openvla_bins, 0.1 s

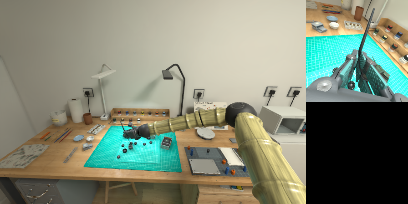R -195 236 890, -67 27 70, 63 -30 72, 7. Base. Camera 646, 0 -93 -38

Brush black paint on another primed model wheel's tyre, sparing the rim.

128 129 129 128 128 128 0 128 128 128
